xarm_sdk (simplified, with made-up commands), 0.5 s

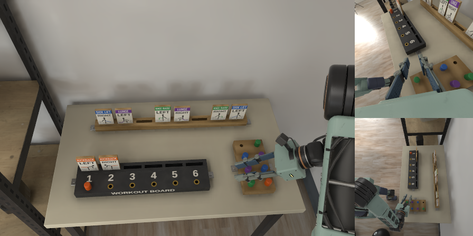R 416 15 920, 17 73 -66, 97 -22 0, 32. Base. Camera 8 281 1757, 60 -8 -80, -8 -100 3
arm.set_servo_cartesian([415.5, 15.1, 919.6, 180.0, -48.6, 77.1])
arm.set_gripper_position(197)
base.move(0.0, 0.0, 0.0)

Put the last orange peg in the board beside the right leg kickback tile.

arm.set_servo_cartesian([397.3, -82.2, 905.0, 180.1, -47.6, 74.4])
base.move(0.0, 0.2, 0.0)
